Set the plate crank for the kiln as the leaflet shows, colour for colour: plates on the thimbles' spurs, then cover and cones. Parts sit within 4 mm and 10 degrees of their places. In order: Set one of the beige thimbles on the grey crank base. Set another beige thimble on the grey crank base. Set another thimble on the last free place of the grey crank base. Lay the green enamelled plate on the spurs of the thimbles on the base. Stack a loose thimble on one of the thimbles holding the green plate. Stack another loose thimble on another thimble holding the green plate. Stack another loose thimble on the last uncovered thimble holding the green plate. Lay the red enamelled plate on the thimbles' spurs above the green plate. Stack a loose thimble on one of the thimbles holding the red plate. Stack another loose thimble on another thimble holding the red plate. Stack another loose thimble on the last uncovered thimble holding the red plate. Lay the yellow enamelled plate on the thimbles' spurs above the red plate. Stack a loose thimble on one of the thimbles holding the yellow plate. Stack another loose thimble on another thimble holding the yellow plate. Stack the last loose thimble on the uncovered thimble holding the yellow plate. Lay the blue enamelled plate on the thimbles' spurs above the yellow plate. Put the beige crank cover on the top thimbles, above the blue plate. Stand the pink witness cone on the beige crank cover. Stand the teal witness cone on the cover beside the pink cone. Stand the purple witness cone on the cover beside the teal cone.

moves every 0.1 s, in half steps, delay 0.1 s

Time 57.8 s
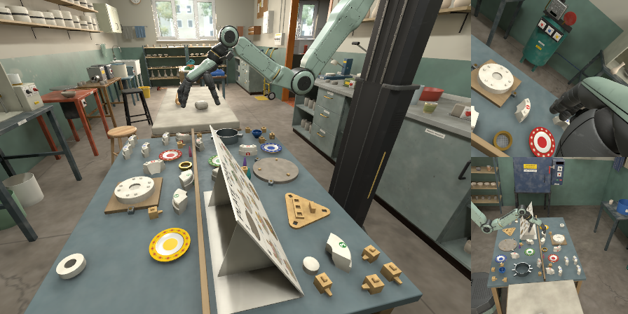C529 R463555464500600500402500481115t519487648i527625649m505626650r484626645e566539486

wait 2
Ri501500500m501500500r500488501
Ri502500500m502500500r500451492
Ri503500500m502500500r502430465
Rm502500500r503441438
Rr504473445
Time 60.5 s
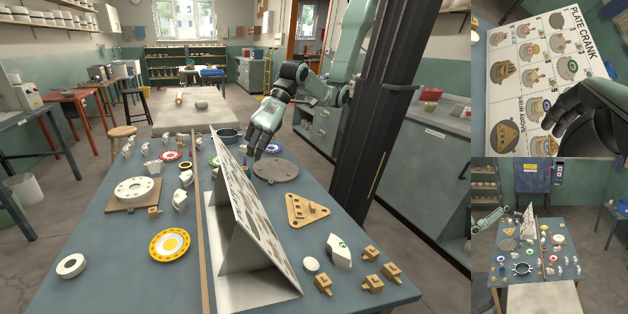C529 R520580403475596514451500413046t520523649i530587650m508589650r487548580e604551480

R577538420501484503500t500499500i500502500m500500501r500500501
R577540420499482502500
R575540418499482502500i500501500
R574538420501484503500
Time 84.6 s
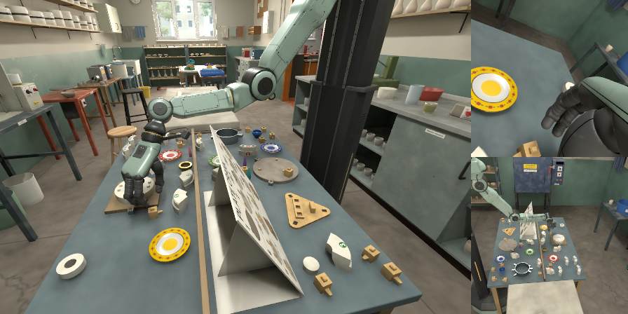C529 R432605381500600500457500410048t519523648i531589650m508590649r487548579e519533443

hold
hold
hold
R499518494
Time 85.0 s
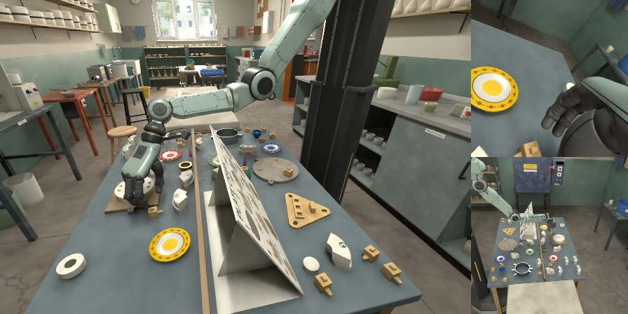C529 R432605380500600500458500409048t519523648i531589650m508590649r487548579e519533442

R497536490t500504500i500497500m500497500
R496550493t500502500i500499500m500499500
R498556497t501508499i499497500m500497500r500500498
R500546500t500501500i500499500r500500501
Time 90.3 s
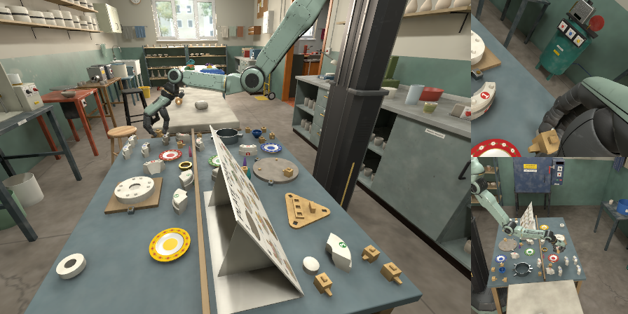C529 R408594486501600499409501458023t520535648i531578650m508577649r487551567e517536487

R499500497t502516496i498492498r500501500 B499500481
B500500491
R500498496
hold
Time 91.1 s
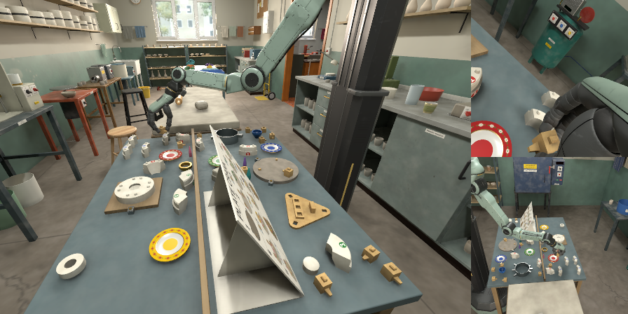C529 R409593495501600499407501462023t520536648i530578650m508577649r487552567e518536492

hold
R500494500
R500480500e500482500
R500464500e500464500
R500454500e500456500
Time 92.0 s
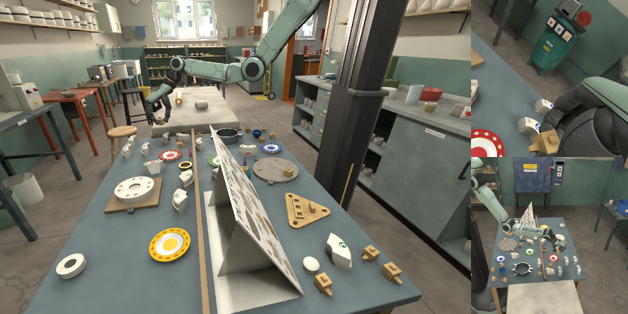C529 R409581495501600499407501462023t520536648i530578650m508577649r487552567e518525492

hold
Rt500515496
hold
hold
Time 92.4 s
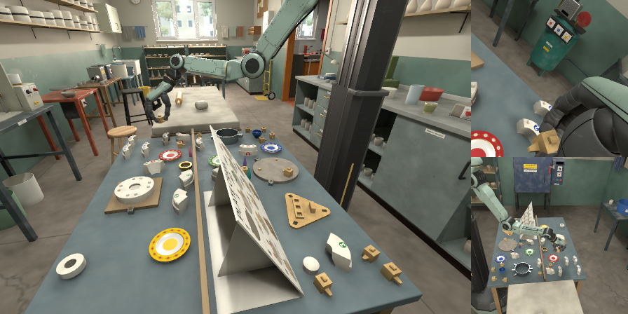C529 R409580495501600499407501462023t520536648i530578650m508577649r487552567e518522492

R520502489500508500500
R542508476502518501500
R565512462501528503500
R580512453501534503500
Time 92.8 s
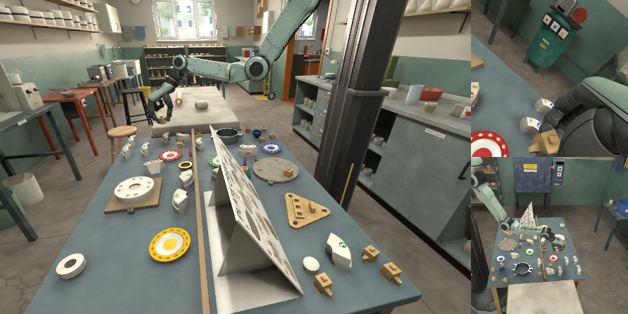C529 R413581492501600500405501469023t519535648i530578650m508577649r487552567e524527489

R590514449502538501500
R596516446502540501500
R600520446502540501500
R603520445500540500500
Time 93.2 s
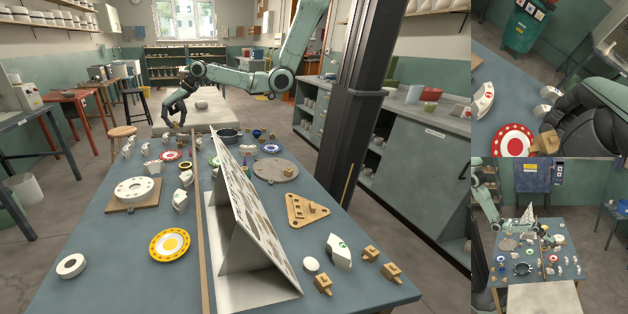C529 R433584481499600501400499497023t519535648i530578650m508577649r487552567e548537481

R602520447500538500500
R601520449501538498500
R601520449501536498500
R602518451501536498500
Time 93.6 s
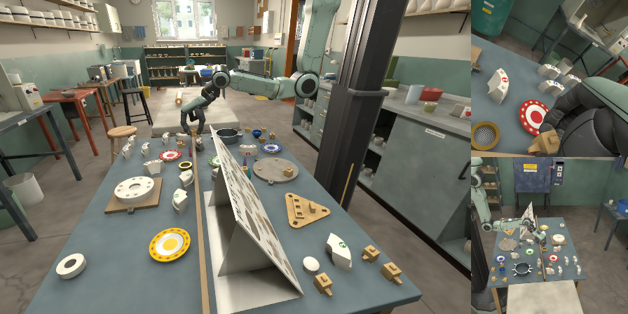C529 R455588469498600501404498527023t519535648i530578650m508577649r487552567e571540478

R603520454499534497500
R602520453498532499500
R600520457499532497500
R600520461499530497500
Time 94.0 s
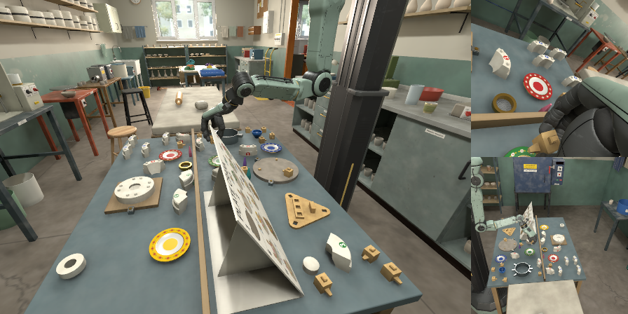C529 R478592458498600502415497552023t519535648i530578650m508577649r487552567e584540484

R601520466497528497500
R604522474497526497500
R608524484497524497500
R612526496498524495500
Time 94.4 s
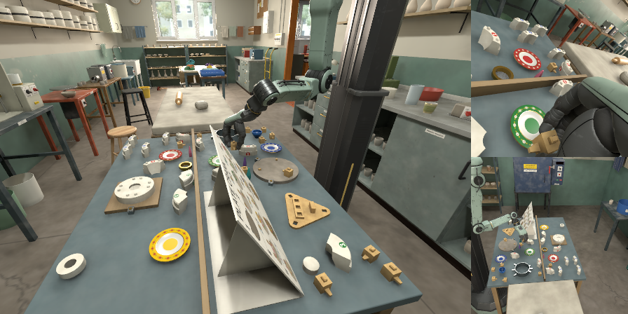C529 R500596451497600501428497570023t519535648i530578650m508577649r487552567e588538492

R614528508498522495500
R612530522500520496500
R608532536500516496500
R602532546499512493500
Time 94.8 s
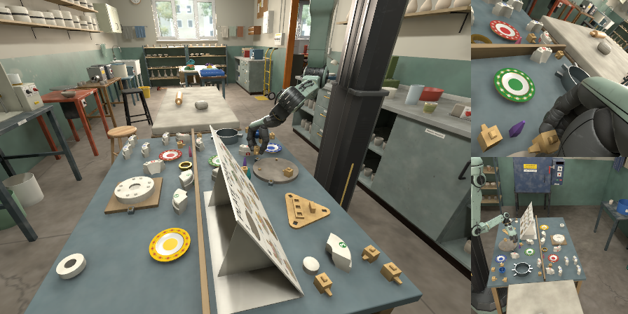C529 R525602452497600500441498581023t519535648i530578650m508577649r487552567e588536505

R586526548499510493500
R563520541
R539514527
R519508512502502494500
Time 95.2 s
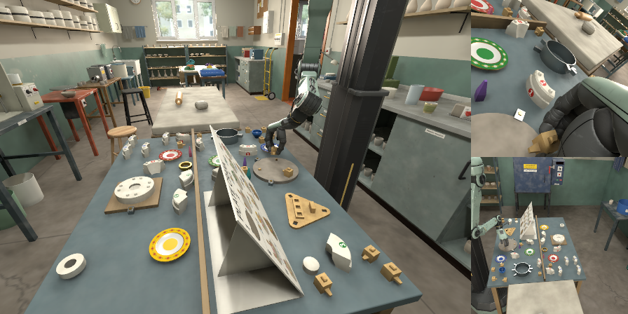C529 R543607462498600499447499585023t519535648i530578650m508577649r487552567e584531520

hold
R503500499501500498500
hold
hold
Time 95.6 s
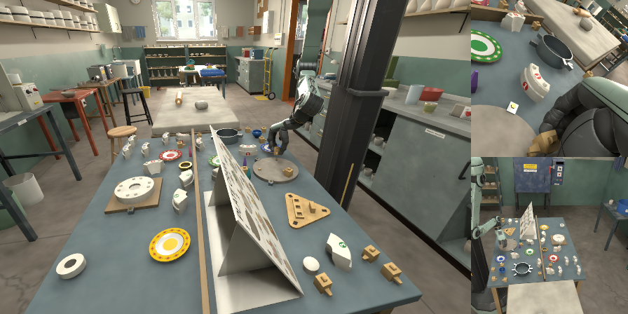C529 R546608463499600500448500585023t519535648i530578650m508577649r487552567e583531521

hold
hold
R500514496
R501528492499502502500t502515496i499491497m500493498
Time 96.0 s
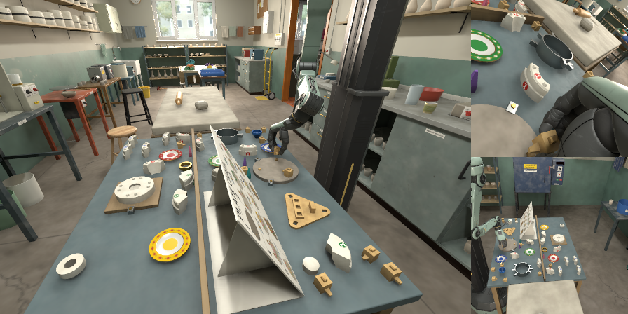C529 R546608463500600500448500585023t519535648i530578650m508577649r487552567e583531521

R502530494
R501526498
R500522500
R502516501
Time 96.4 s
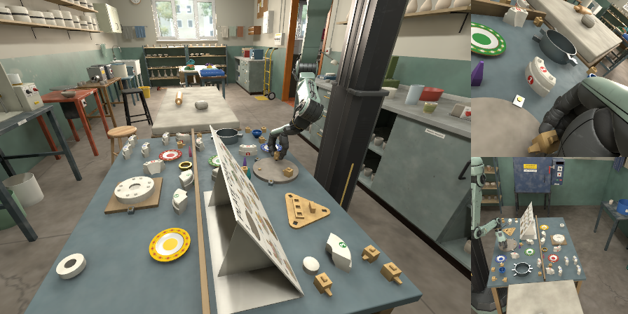C529 R546614462499600500449500586023t519535648i531577650m508577650r487552567e582532519

R500510500499500502500
hold
hold
hold
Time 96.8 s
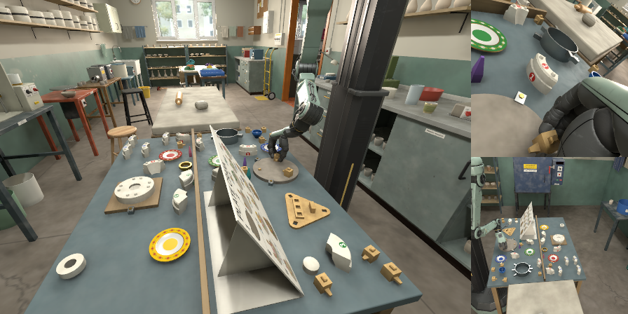C529 R546616462498600500449499586023t519535648i531577649m508577650r487552567e581532518

hold
R500500500
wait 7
Rt501511497i499494498m500495498
R498502499t500503499i500498499m500498499
Rt500499500i500501500m500501500
hold
Ri500501500m500501500
Rt500499500i500501500m500501500
Rt500497500i500504500m500504500
R501496498t500492500i500508500m500509500r500498504
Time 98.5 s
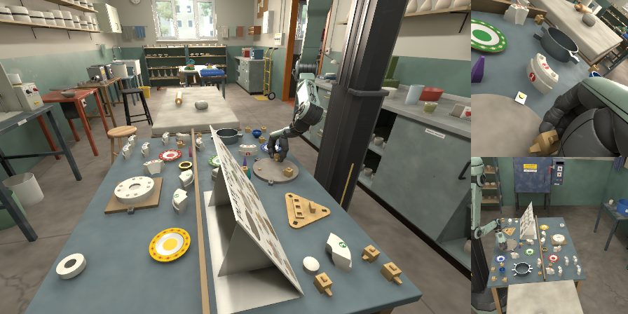C529 R546616462498600500449499586027t519533648i531579649m508579650r487552567e582532518

R500478500t500490500i500510500m500513500r500497507
R498458499i500507500m500508500r500497508
R493448497m500502500r500499507
R482448492503502499500r500500505
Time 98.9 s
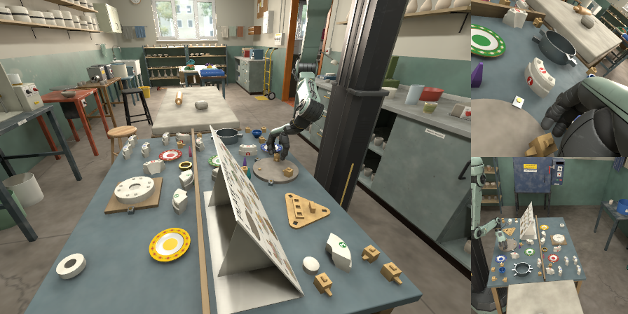C529 R546611462498600499449499586047t519524648i531589649m508591650r487549574e582531520

R461460484503504499500
R443474474503504499500r500500502
R432480472503504499500
R421486476503506499500
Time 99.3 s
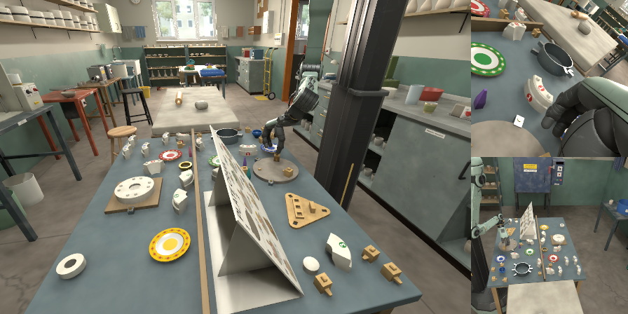C529 R538602459500600501450499587048t519523648i531590649m508590650r487548579e587533514

R413492479504506500500
R410494489504504502500
R404496506501504503500
R405496521499504502500
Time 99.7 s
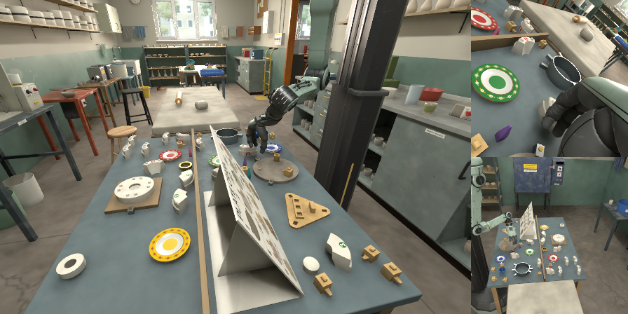C529 R519600455501600503454498589048t519522648i531590649m508590650r487548580e588538497

R406498535498504504500
R407500546
R408500555500502504500
R406500559498504506500
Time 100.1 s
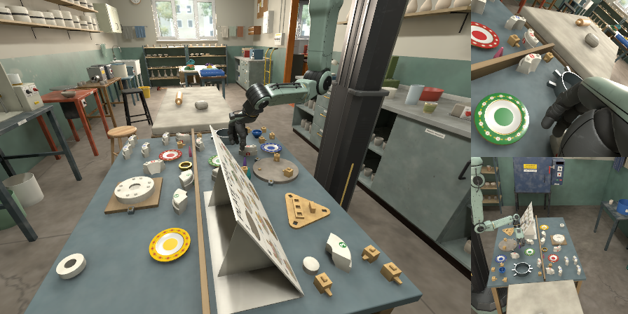C529 R499600463501600501456500590048t519522648i531590649m508590650r487548580e585539486

R403504562
R401506563500504504500
R399506562501504503500
R398508559501504503500
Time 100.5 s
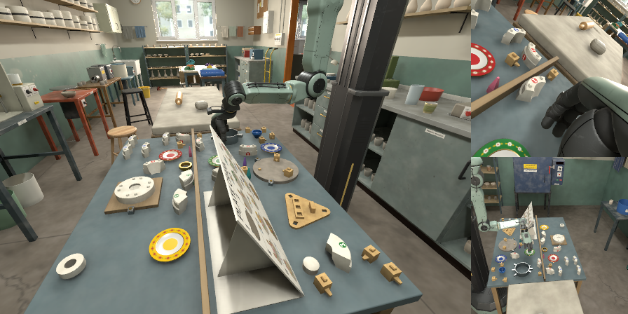C529 R478600476500600499459501591048t519522648i531590649m508590650r487548580e575540479

R396508559501506503500
R394508558
R393508555502504501500
R395510554502506501500
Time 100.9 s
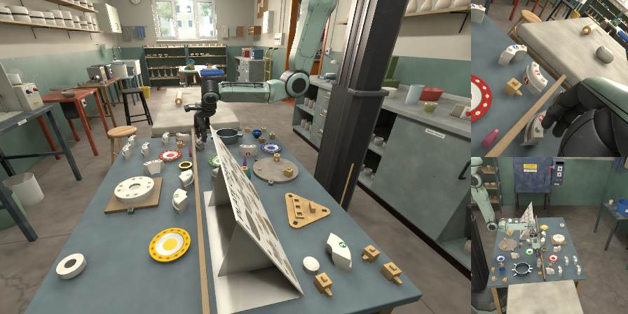C529 R455602490500600499462501592048t519522648i531590649m508590650r487548580e556538476

R401508552502506501500
R408508549502504501500
R420506541502504501500
R438506529502504501500
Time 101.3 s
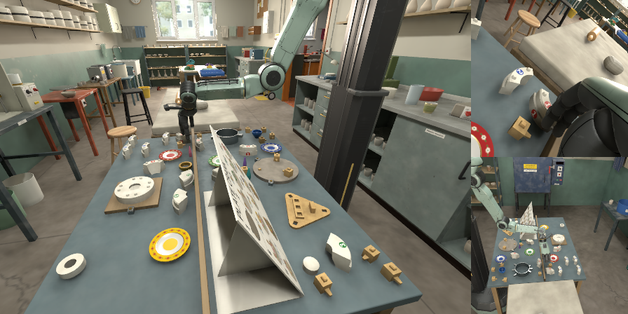C529 R433604502501600499466501594048t519522648i531590649m508590650r487548580e532531477

R460504518
R482500508
hold
hold
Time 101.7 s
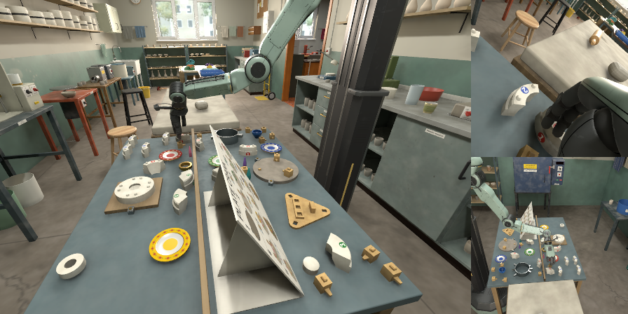C529 R424605507501600500467500594048t519522648i531590649m508590650r487548580e520525479

hold
R500502500
hold
hold
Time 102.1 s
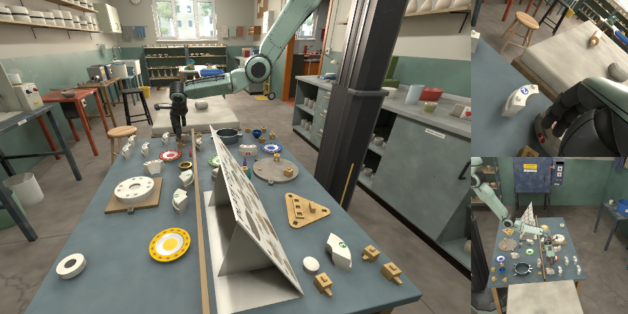C529 R424605507500600500467500594048t519522648i531590649m508590650r487548580e521525479

hold
R501518498t500503500i500498500m501497500
R502540496499500502500t500505500i500496500m501496500
R501554498m500496500
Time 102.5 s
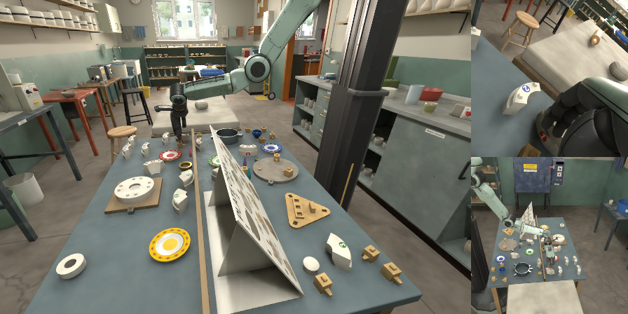C529 R424608506500600500467500594045t519524648i531589649m508588650r487548580e520524479

R500556500t500504500i500496500m500496500
R500544500t500499500i500501500m499500500
R502530501t501504500i499499500m500499500r500500499
R502514501t501511498i499495499m500496499r500500497
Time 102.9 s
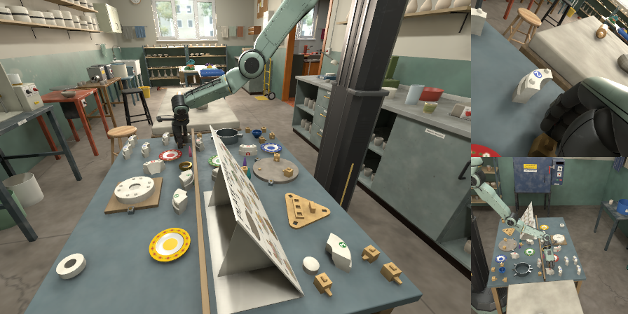C529 R424619506500600500467500594039t519527648i531586649m508584649r487548580e514521479

Rt502517497i499491499m500492498r500500496
Rt501514497i500492499m500492498
Rt499492502i501502501m500503501r500500503
Rt499489502i501504501m500505502
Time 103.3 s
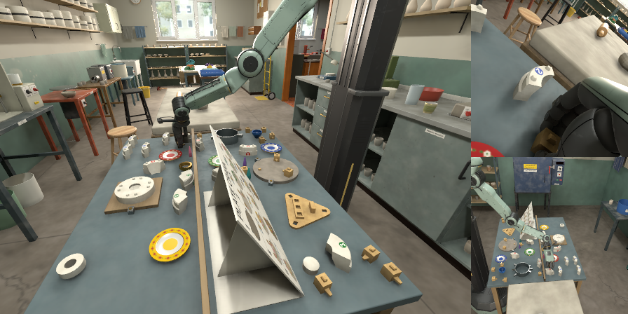C529 R424620506500600500467500594022t521538647i530580649m508579648r487548576e513520479

Rt499488502m500505502
Rt500500501i500500501m500499501
Rt500507500i500495500m500494500
hold
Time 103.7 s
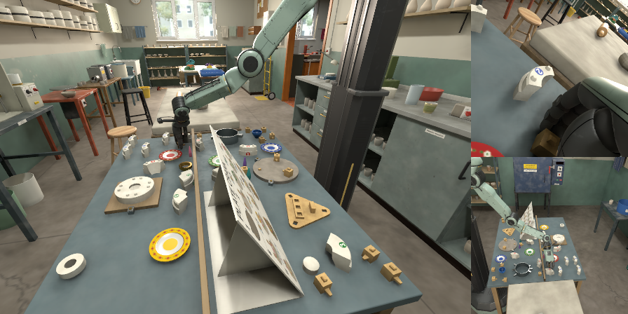C529 R424620506500600500467500594035t519529649i531583650m508583650r487548580e513520479

Rt500507499i500494499m500494499
Rt500505500i500495500m500494500
Rt500500499i499500500m500499500
Rt500506498i499498499m500497498r500500499
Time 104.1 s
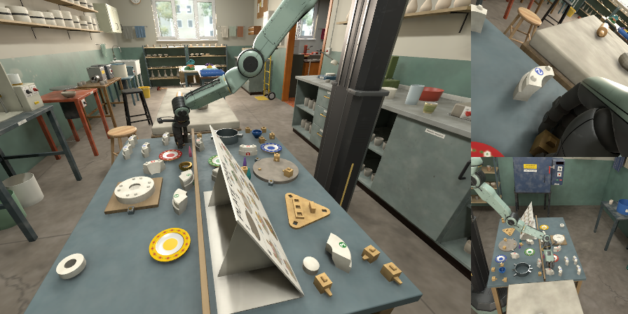C529 R424620506500600500467500594023t519535649i531577650m508576651r487548580e513520479

Rt501514496i499495498m500495497r500500496
R498496499t502518495i499492498m499492497
R498476499r500500496
R500454500i499492498r500500497
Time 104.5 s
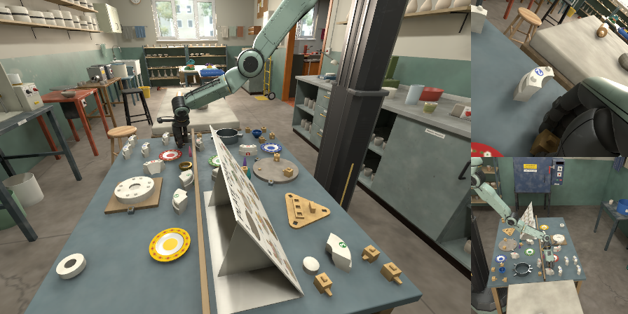C529 R424619506500600500467500594021t520537648i530577650m508576650r487549576e513520479

R504438500500502500500m500492497r500500497
R508428497r500501497
R513432495500502500500
R524450490501506498500t501516496r500501497
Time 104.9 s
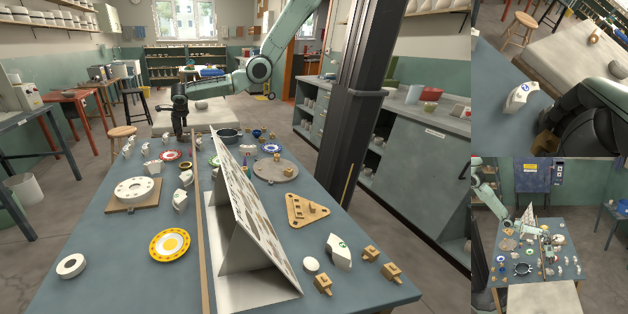C529 R425604506499600500468500595021t520537648i531577650m508576650r487549572e521525479

R542468483501512498500
R565482473500518500500r500501497
R580490468500522500500
R570494473500520500500
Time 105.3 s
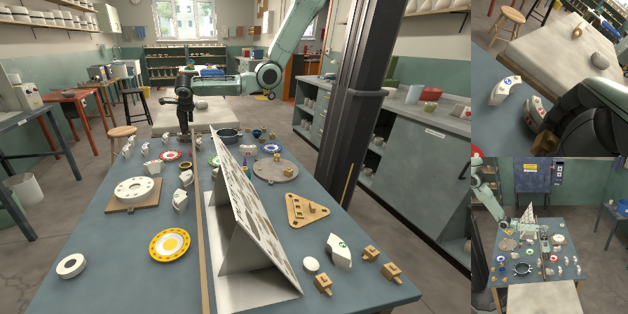C529 R436598501499600500478500598021t520537648i531577650m508576650r487550569e531531477

R549498481498514499500t501516495r500501499
R523502492499508497500
hold
hold
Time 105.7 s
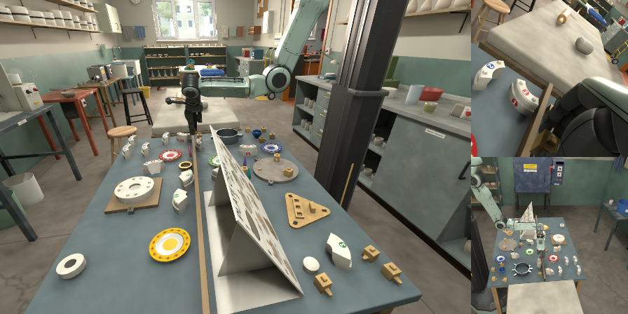C529 R445597497499600500487500599021t520537648i531577650m508576650r487551568e539534476

R500500500
B499500499
B495500493
B488500482
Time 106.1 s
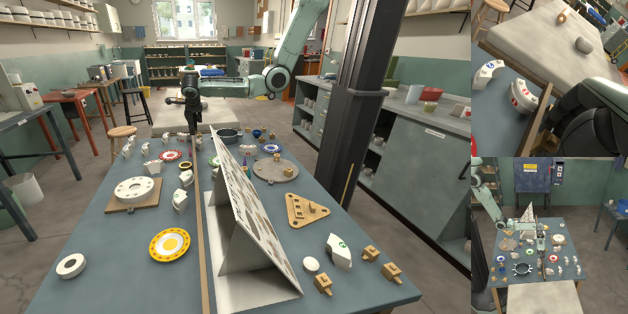C529 R445597498499600500488500599021t520537648i531577650m508576650r487551568e539534476

B480501470
B472501460
R506496502 B466501454
R506496502 B463502448
